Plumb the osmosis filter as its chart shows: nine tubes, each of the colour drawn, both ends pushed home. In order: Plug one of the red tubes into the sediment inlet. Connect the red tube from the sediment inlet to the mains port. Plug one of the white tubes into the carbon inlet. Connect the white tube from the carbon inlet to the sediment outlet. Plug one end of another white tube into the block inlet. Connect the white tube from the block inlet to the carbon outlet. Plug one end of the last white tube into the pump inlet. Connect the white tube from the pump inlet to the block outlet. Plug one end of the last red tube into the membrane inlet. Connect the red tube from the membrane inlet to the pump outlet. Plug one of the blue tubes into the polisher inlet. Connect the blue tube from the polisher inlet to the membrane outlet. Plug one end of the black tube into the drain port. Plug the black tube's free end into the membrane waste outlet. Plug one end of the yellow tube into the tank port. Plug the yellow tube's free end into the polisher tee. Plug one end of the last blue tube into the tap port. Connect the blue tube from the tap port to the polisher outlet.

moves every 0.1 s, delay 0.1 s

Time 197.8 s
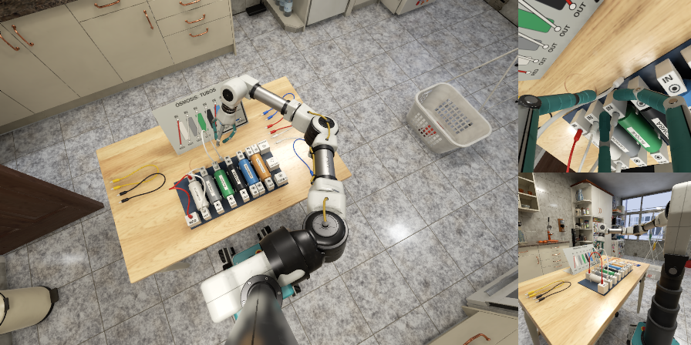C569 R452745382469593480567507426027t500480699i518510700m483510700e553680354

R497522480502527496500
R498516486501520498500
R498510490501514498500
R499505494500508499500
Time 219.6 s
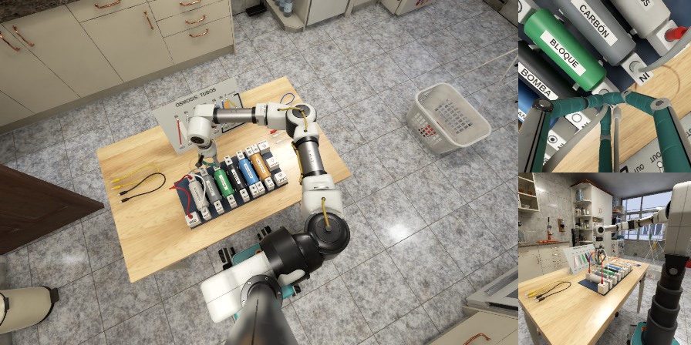C569 R445753358501600500433500574001t500493700i506499698m493506699e533668359

Rt500518493i480493492m521486491
Rt500519492i479492491m522485490
Rt500520492i478491490m524485490
Rt500521491i476491489m525484489
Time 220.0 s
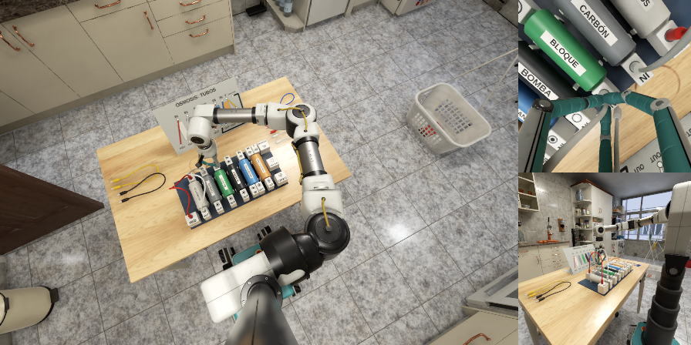C569 R445753358501600500433500574001t500493700i506499698m493505699e533668359

R500503499t500522491i475490489m526483488
R500498499t500523490i474489488m528482487
R500496499t500524490i473488487
R500496499t500525489i471488486m530481485
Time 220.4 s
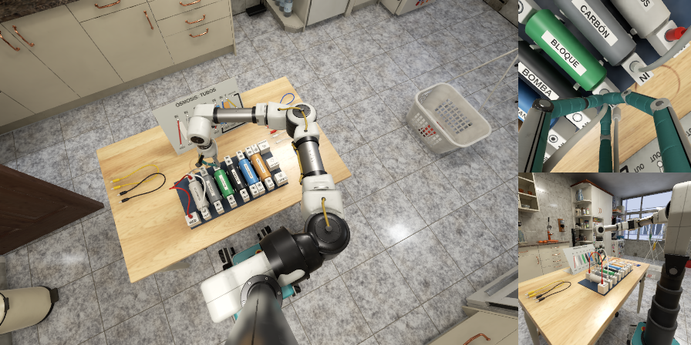C569 R446753358501600500433501574001t500494700i505499698m494505699e533668359

R499500498t500526488i470487485m531480484
R499505498t500527487i469486484m533479483
R499506498t500528487i468486483m534479482
R500502499t500529486i467485482m535478481
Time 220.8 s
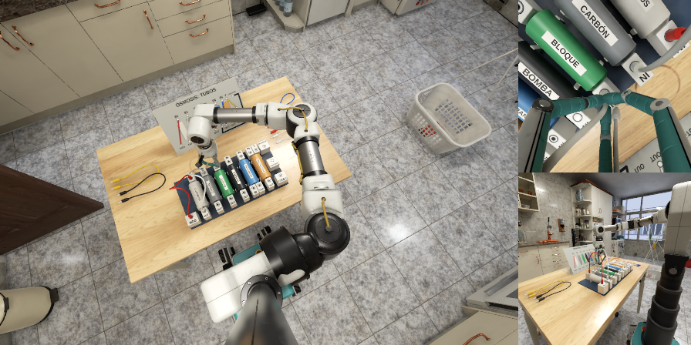C569 R446753358501600500433501574001t500494700i505499698m494505699e533668359

R500500499t500526488i470487485m532480484
Rt500513494i484495493m517488492
R499501499t500498498i500504499m501498499
Rt500493500i506508501m495501501
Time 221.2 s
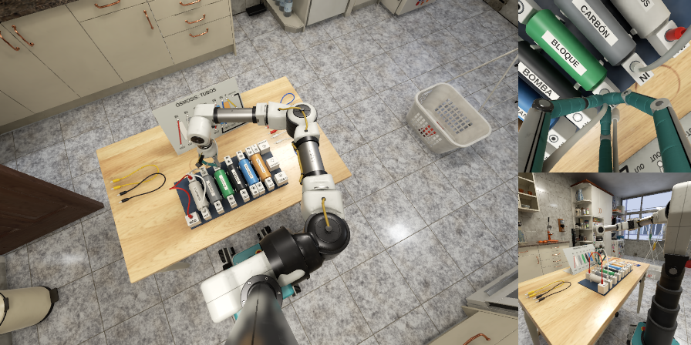C569 R446753358501600500433501574001t500493699i506499698m494505699e533668359

Rt500492500i507510501m493502501
Rt500495501i506511502m493501502
R500498499t500495500i506505501m494503500
R500495498t500491500i508504500m492505500
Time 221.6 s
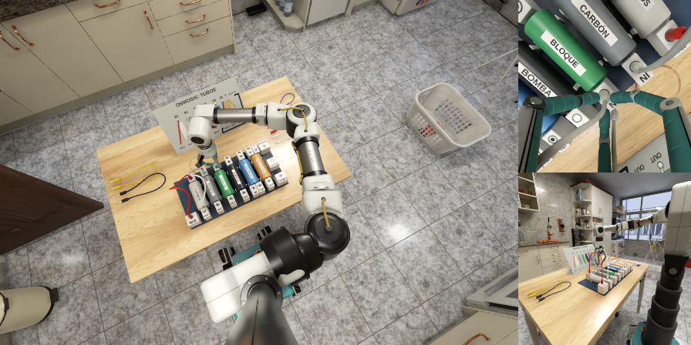C569 R446753358501600500433501574018t500485699i513509699m486507700e533668358

R500492498t500494500i505501500m496503500
R499489499t500492500i507503500m493504500
R499487499t500490500i509505500m491505500
R500484499t500485500i513508500m486508500
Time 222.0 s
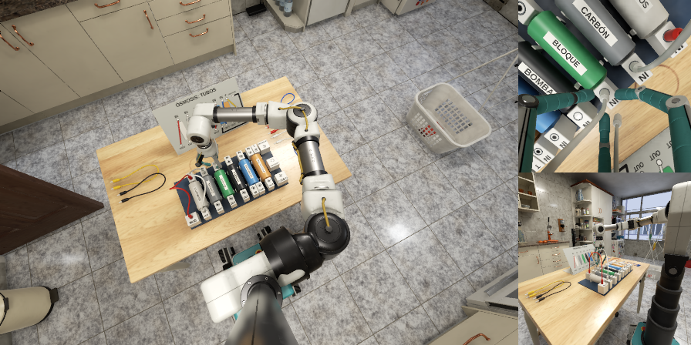C569 R446751358501600500433501574034t500476699i520512699m480512700e534667359

R500481499t500498500i502501500m498502500
R500479499t500497500i503501500m497502500
R500476498t500494500i505503500m495503500
R500473498t500486500i512507500m488507500
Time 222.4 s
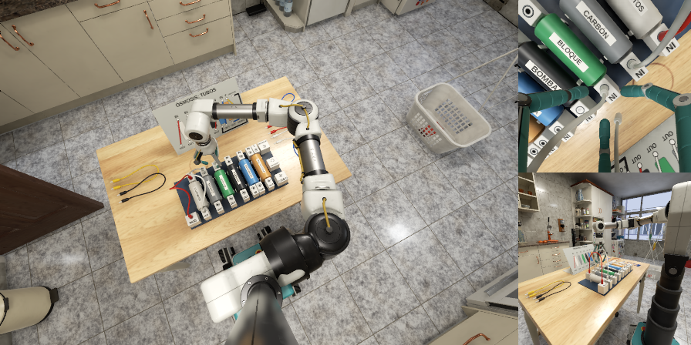C569 R446745358501600500433501574051t500468699i528516699m472516700e534665359

R500469499t500497500i503502500m497501500
R499467499t500497500i504502500m497502500
R499466499
R499467499i502501500
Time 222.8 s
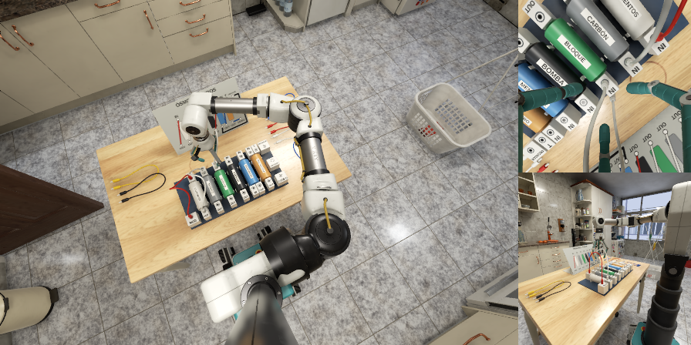C569 R446735358501600500433501574068t500459699i535520699m465520700e534660359

R500473498
R500479498
R500487498
hold
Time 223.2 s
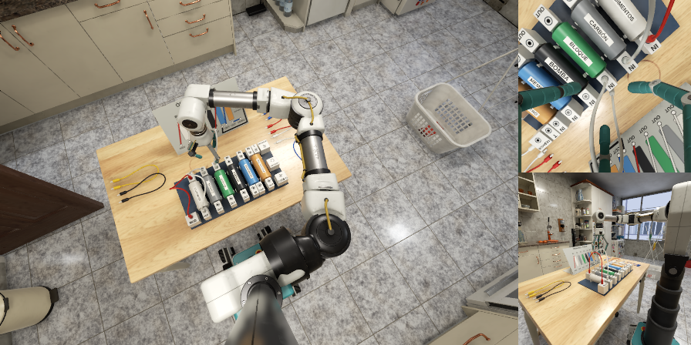C569 R446727358501600500433501574071t500458699i536521699m464521700e534656360

hold
R499498499
hold
hold
R490502497500507499500t500503500i498499500m502498500
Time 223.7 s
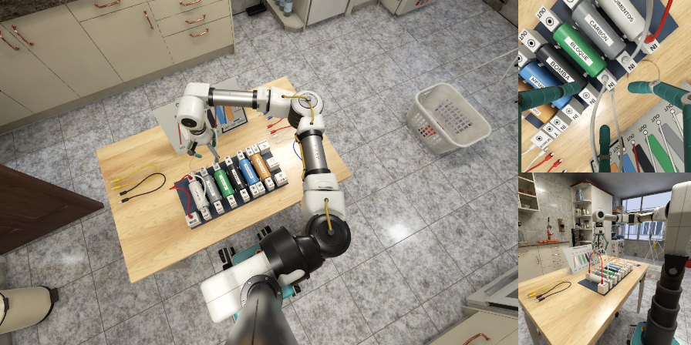C569 R446726358501600500433501574071t500458699i536521699m464521700e534655360

R480506495501514497500t500508500i493496500m507496500
R467511492502523495500t500512500i490494500m510494500
R459514492503528493500t500512500i490494500m511494500
R456517492504533493500t500512500i490494500m511494500
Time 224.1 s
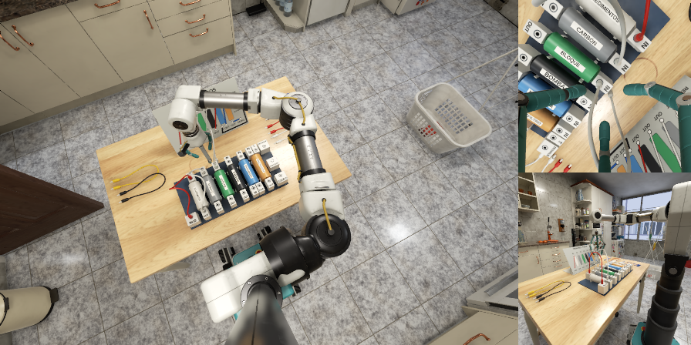C569 R439728356504600500446502584053t500468699i529517700m471517700e527655359

R457519494505535492500t500511500i490494500m510494500
R461521496506537493500t500513497i483491495m516490495
R467522498507537493500t500501500i499500500m501499500
R475523502508537493500t500503499i497498499m504498499
